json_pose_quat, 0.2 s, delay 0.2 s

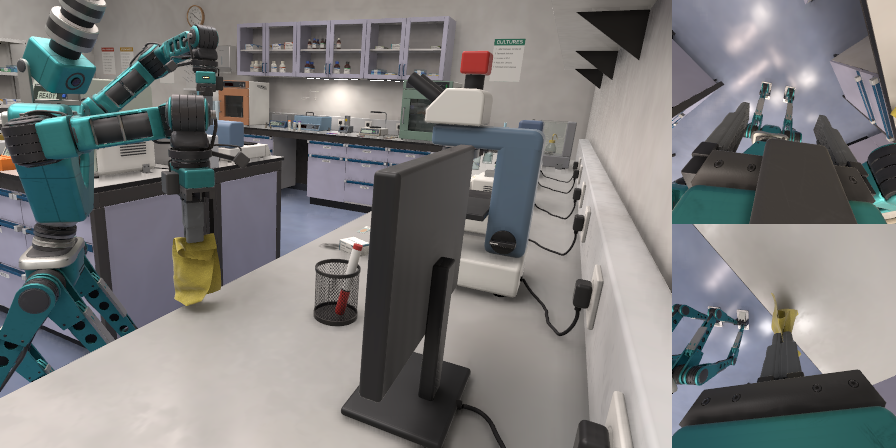R 363 -524 143, 0 0 -100, 30 -96 0, 2. L 410 -11 316, 0 0 -100, 0 -100 0, 94. Camera 363 -1320 388, 31 91 -27, 95 -30 5
{"right": {"position": [0.363, -0.524, 0.143], "rotation": [0.002, -0.989, -0.150, 0.000], "gripper": 0.002}, "left": {"position": [0.410, -0.011, 0.316], "rotation": [0.000, 1.000, 0.001, 0.000], "gripper": 0.094}}

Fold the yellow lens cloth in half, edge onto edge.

{"right": {"gripper": 0.000}}
